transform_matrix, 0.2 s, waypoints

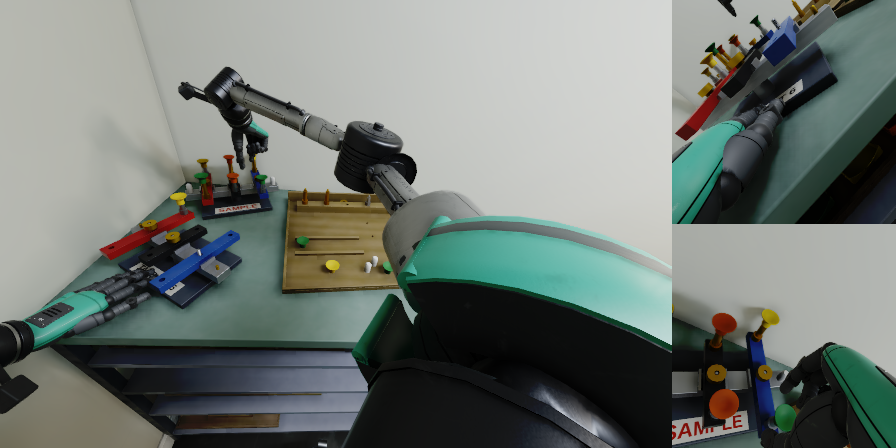R 667 -460 1041, 8 3 -100, 44 -90 1, 25, tips 15 19 124, 15 74 125, 6 43 74, -10 40 66, -21 39 59. L 566 -55 829, 14 -30 -94, -32 89 -33, 30, tips 55 -104 74, 27 -144 97, 4 -153 102, -18 -145 97, -39 -121 88. Base. Head -55 31. Camera 111 -74 1302, 41 -70 -58, -81 -57 11
right matrix: 0.895 0.439 0.077 0.667 0.438 -0.898 0.029 -0.460 0.082 0.008 -0.997 1.041; gripper: 0.025; thumb: 0.015 0.019 0.124; index: 0.015 0.074 0.125; middle: 0.006 0.043 0.074; ring: -0.010 0.040 0.066; little: -0.021 0.039 0.059
left matrix: -0.938 -0.316 0.140 0.566 -0.344 0.891 -0.296 -0.055 -0.032 -0.326 -0.945 0.829; gripper: 0.030; thumb: 0.055 -0.104 0.074; index: 0.027 -0.144 0.097; middle: 0.004 -0.153 0.102; ring: -0.018 -0.145 0.097; little: -0.039 -0.121 0.088
base: 0.000 0.000 0.000
head: -0.961 0.550

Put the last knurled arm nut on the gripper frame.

right matrix: 0.951 0.293 0.101 0.651 0.293 -0.956 0.019 -0.501 0.102 0.012 -0.995 1.034; gripper: 0.019; thumb: 0.015 0.022 0.124; index: 0.015 0.071 0.125; ring: -0.010 0.040 0.065
left matrix: -0.939 -0.317 0.134 0.567 -0.343 0.895 -0.284 -0.054 -0.030 -0.312 -0.949 0.827; gripper: 0.027; index: 0.027 -0.142 0.099; middle: 0.004 -0.148 0.108; ring: -0.018 -0.144 0.098; little: -0.040 -0.123 0.085
